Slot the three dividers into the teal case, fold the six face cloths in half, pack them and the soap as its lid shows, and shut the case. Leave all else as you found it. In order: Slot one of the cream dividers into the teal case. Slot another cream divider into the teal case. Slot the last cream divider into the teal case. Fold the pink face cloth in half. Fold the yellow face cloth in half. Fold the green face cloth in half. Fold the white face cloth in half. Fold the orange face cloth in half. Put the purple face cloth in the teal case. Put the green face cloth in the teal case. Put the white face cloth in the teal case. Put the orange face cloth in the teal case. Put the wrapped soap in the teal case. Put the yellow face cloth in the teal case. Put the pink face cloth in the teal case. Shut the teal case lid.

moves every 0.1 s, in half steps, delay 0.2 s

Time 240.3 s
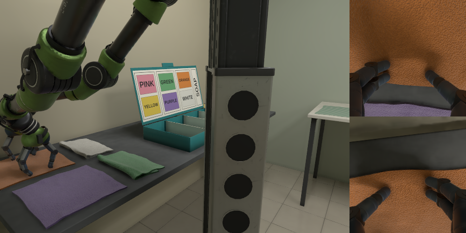C513 R341595482501600502564498577056t500463645i512536647m488536647e432513474 L376595450499600499564502577056t500537645i512463646m488464647e430505390

Rt500502500i500498500m500498500 Lt500498500i500502500m500502500
Rt500506499i500496499m500496499 Lt500494500i500504500m500505500
Rt500513497i500490498m500489498 Lt500485497i500511498m500511498
R504504499t500521495i500483497m500483497 Lt500477495i500517497m500518497
Rt500516497i500485498m500486498 Lt500480495i500516497
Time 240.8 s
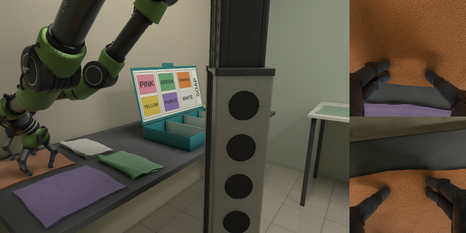C513 R341595482501600502564498577055t500464645i512536647m488536647e432513474 L376595450499600499564501577056t500537645i512464646m488464647e429505390

Rt500507499i500490499m500491499 Lt500490498i500510499
Rt500501501i500494500m500495500 L505502496t500499501m500506500
Rt500498502i500497501m500498501 Lt500503503i500502501m500503501
Rt500497502i500498501m500499501 Li500501501m500502501
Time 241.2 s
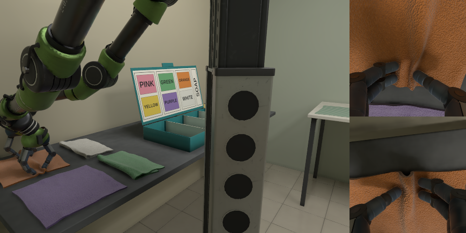C513 R341595482501600502564498577024t500482642i512524645m488523645e432513474 L376595450499600498564502577021t500516641i512478644m488477644e429505390

Rt500494502i500501501m500502501 Lt500507502i500497501m500498501
Rt500489502i500506501m500507501 Lt500513502i500492501m500493501
Rt500488502i500509501m500509501 Lt500515502i500489501m500490501
Rt500489502i500509501m500510501 Lt500514502i500489501m500489501
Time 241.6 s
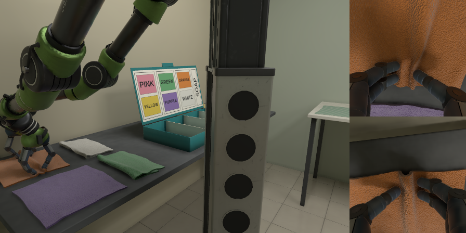C513 R341595482501600502564498577027t500478644i512523646m488523646e432513474 L376595450499600499564502577023t500519643i512478645m488478645e429504390

Rt500490501i500509501m500509501 Lt500513502i500490502m500489502
Rt500491501i500508501m500508501 Lt500512502i500491502m500490502
Rt500492501i500507501m500507501 Lt500511502m500491502
Rt500496501i500503501m500504501 Lt500507501i500495501m500494501
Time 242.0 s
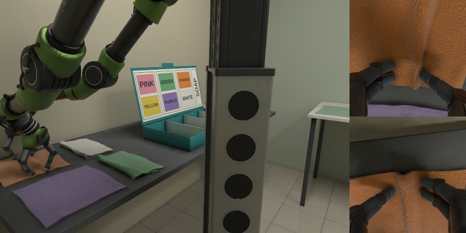C513 R341595482501600502564498577044t500469645i512530646m488530646e432513474 L376595450499600499564502577042t500530645i512470646m488471646e429504390

Rt500505500i500496500m500497500 Lt500501500i500499500m500499500
R504504499t500514497i500489498m500490498 Lt500493499i500505499m500506499
Rt500521494i500484496m500484496 Lt500487497i500510498m500510498
Rt500524492i500480495m500480495 Lt500479494i500516496m500516496
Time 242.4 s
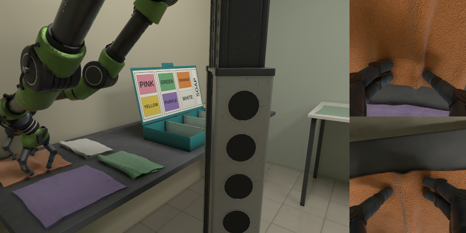C513 R341595482501600501564498577043t500470645i512530647m488530646e432513474 L376595450499600499564502577046t500532645i512469646m488469646e429504390

Rt500515495m500486497 Lt500473490i500522494m500522494
Rt500504500i500493499m500494500 Lt500482494i500517496m500518496
Rt500497503i500498501m500499501 Lt500494499i500508499m500509499
Rt500495504i500501502m500502502 Lt500502503i500501501m500502501
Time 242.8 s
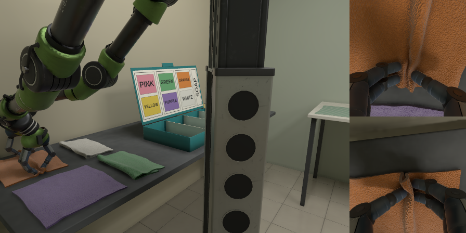C513 R341596482501600501564498577005t500491639i512513643m488513643e432513474 L376596450499600499564502577004t500508638i512487642m488487642e429504390

Rt500490504i500507503m500507503 Lt500510504i500494502m500495502
Rt500486504i500512503m500512503 Lt500516506i500489503m500489503
Rt500486503i500512503m500512503 Lt500516505i500487503m500488503
Rt500488502i500512502m500512502 Lt500514504i500488503m500487503
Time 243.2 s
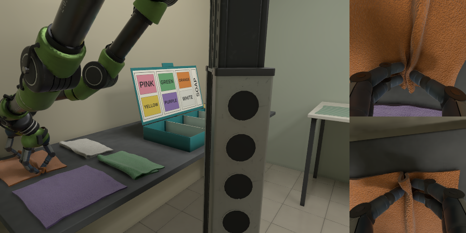C513 R341595482501600501564498577017t500482644i512516645m488516645e432513474 L376596450499600499564502577014t500516642i512484644m488485644e429504390

Rt500490502i500511502m500510502 Lt500513503i500489502m500488502
Rt500492501i500510501m500509501 Lt500513503i500491502m500489502
Rt500496501i500505501m500504501 Lt500508503i500496502m500495502
Rt500504499i500497500m500498500 Lt500499500i500502500m500502500
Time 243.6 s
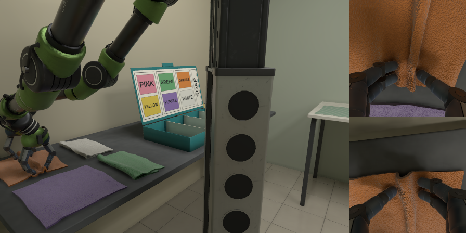C513 R341595482501600501564498577035t500473645i512526646m488525646e432513474 L376595450499600499564502577032t500524645i512474646m488474646e429504390

Rt500514496i500489498m500490498 Lt500491497i500508498m500509498
Rt500524492i500481495m500482495 Lt500484494i500513496m500514496
Rt500524490i500479493m500480493 Lt500487496i500511497m500512497
Rt500513495i500486495m500487496 Li500508499
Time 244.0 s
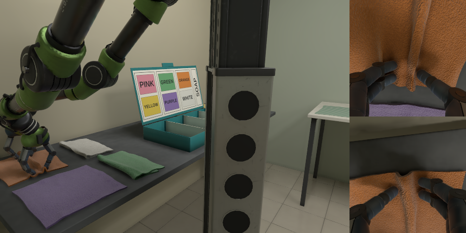C513 R341595482501600502564498577018t500484642i512520645m488519645e432513474 L376595450499600499564502577022t500518643i512478645m488478645e429504390

Rt500501502i500495500m500496501 Lt500500502i500503501m500503501
Rt500497503i500499501m500500502 Lt500503503i500501501m500501501
Rt500495504i500500502m500501502 Lt500504502i500500501m500500501
Rt500495503i500502501m500502501 Lt500505502i500499501m500499501
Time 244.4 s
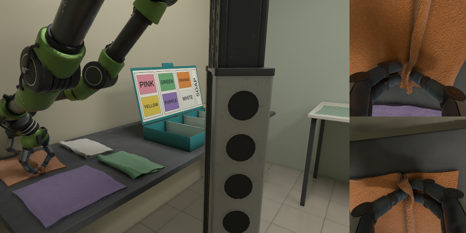C513 R341596482501600502564498577002t500492640i512512643m488511644e432513474 L376595450499600498564502577011t500512642i512483645m488483645e429505390

Rt500492503i500506502m500506502 Lt500507502i500498501m500497501
Rt500489503i500509502m500510502 Lt500509502i500496501m500496501
Rt500489502i500510502m500510502 Lt500509502m500495501
Rt500489502i500510502m500510502 Lt500509503i500495502m500495502
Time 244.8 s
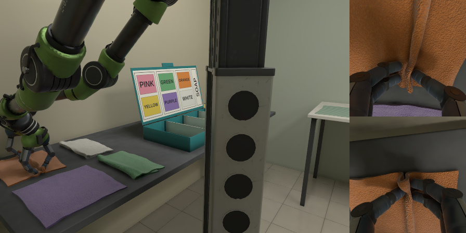C513 R341595482501600501564498577009t500487643i512513645m488513645e432513474 L376595450499600499564502577015t500515643i512482645m488483645e429504390

Rt500491502i500509502m500509502 Lt500509503i500495502m500494502
Rt500492502i500508502m500508502 Lt500510503i500494502m500494502
Rt500496502i500504502m500504502 Lt500506502i500497501m500497501
Rt500503500i500498500m500498500 Lt500505502i500498501m500498501
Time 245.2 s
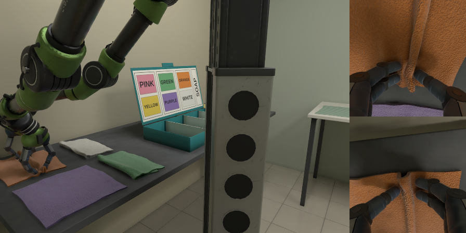C513 R341595482501600501564498577027t500478645i512522646m488521646e432513474 L376595450499600499564502577022t500520645i512480646m488480646e429504390

Rt500512496i500490497m500490497
Rt500520492i500484495m500484495
Rt500516494i500486496m500486496
Rt500506499i500493499m500493499 Lt500506502m500498502
Rt500500501i500497500m500498500 Lt500503502i500500501m500499501
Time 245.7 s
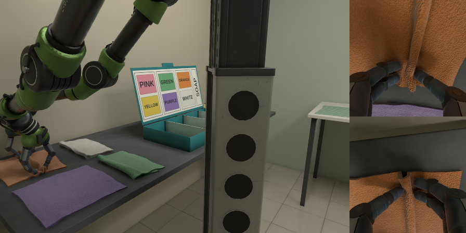C513 R341596482501600502564498577004t500491641i512513644m488512644e432513474 L376595450499600499564502577022t500519645i512480646m488480646e429504390

Rt500498502i500499501m500500501 Lt500497499i500503499m500502499
Rt500494502i500502501m500503501 Lt500489496i500509497m500509497
Rt500491504i500505502m500506502 Lt500484494i500513496m500513496
Rt500491503i500506502m500507502 Lt500486495i500511497m500511497
Rt500492503i500506502m500507502 Lt500493498
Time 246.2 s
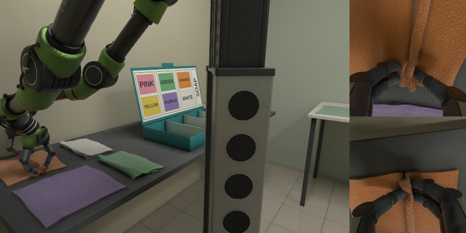C513 R341595482501600502564498577005t500490642i512512645m488511644e432513474 L376595450499600499564502577018t500517644i512482646m488482646e429504390

Rt500492502i500507502m500507502 Lt500498500i500503500m500504500
Rt500497501i500502501m500503501 Lt500499500i500502500m500503500
Rt500503499i500498500m500498500 Lt500500501m500502500
Rt500509497i500493498m500494498 Lt500501501i500501500
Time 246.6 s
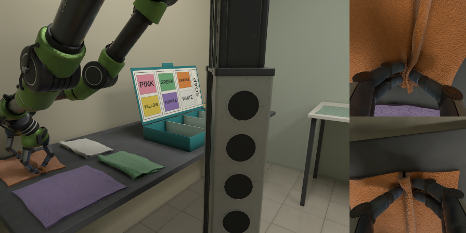C513 R341595482501600501564498577015t500483645i512515646m488516646e432513474 L376595450499600499564502577006t500510642i512487645m488486645e429504390

Rt500514495i500490497m500490497 Lt500502501i500500501m500501500
Rt500517492i500487494m500487495 Lt500499500i500502500m500502500
Rt500516492i500485494m500486495 Lt500495498i500506498m500506498
Rt500518490i500482492m500484493 Lt500488495i500511496m500512496
Rt500520488i500481492m500482492 Lt500479488i500519492m500519492
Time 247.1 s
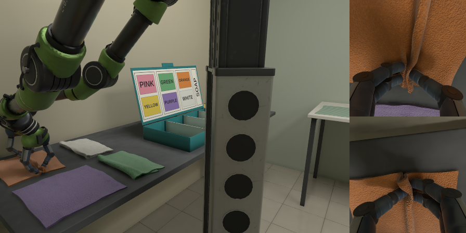C513 R341595482501600502564498577001t500492641i512511644m488510644e432513474 L376595450499600499564502577006t500510643i512487645m488486645e429504390

Lt500478487i500520491m500521491
Lt500478487i500520491
Lm500520491
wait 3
R501494498 L506496498
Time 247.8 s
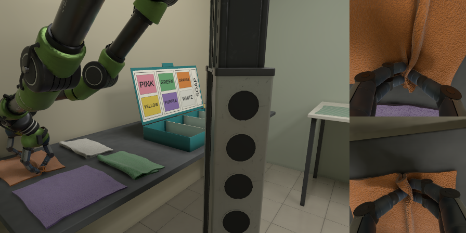C513 R341596482501600502564498577000t500493641i512509644m488510644e432513474 L376595450499600498564502577001t500508642i512489644m488489645e429504390

R501488498 L508488498
R501478498t500521488 L506480498
R501468498i500482491 L503470497
R502462499m500482492 L503462497
R501458498 L505460494i500519491
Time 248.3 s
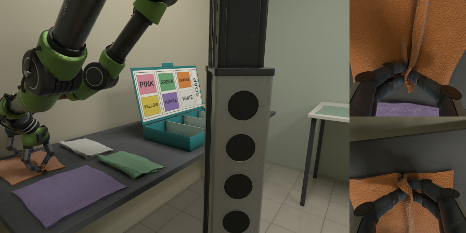C513 R341593482501600502564498577000t500493641i512509644m488510644e433514474 L376593450499600499564502577001t500508642i512490645m488490644e431507389

R501452496 L503452495
R500444492 L500446492
R494440487 L496440487
R490438482 L494440481
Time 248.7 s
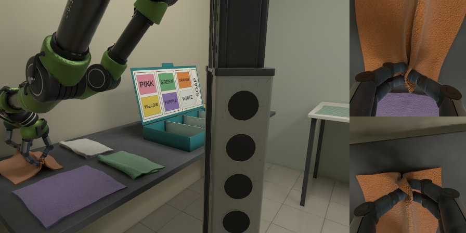C513 R341585482501600501564498577000t500493641i512509644m488509644e435515473 L376585449499600499564502577001t500508642i512490645m488490644e434510386

R488440474 L491442476
R485442469 L488444474
R483446465 L487446470
R482448466 L487450469
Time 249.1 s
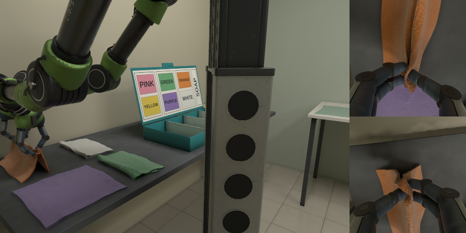C513 R339575478501600501564498577000t500493641i512509644m488509644e434515472 L374575446499600499564502577001t500508642i512490645m488490644e435512384

R483450463 L487450469
R483452463 L487452469
R485460469 L490460472
R488468474 L493470477
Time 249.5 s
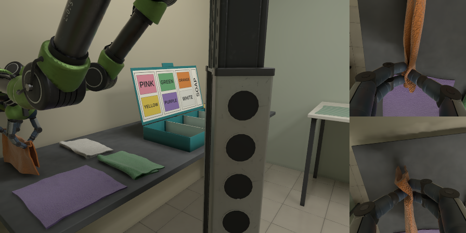C513 R335567472501600502564498577000t500493641i512509644m488509644e431513470 L372567441499600499564502577001t500508642i512490645m488490644e434513381

R494482485
hold
L501496498
hold
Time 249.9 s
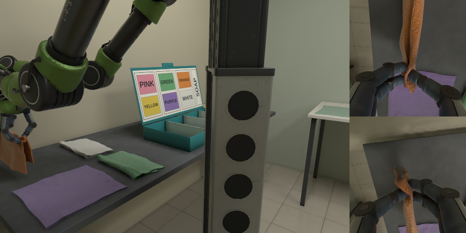C513 R333563469501600502564498577000t500493641i512509644m488509644e430512468 L370563438499600499564502577001t500508642i512490645m488490644e434513380

hold
hold
hold
R501498498
